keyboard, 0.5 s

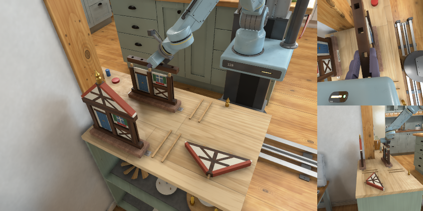R -69 489 824, -59 72 37, 53 -1 85, 21. Base. Camera 716, -6 67 74, 100 9 0

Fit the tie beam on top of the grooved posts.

> a10 f8 w16 x21
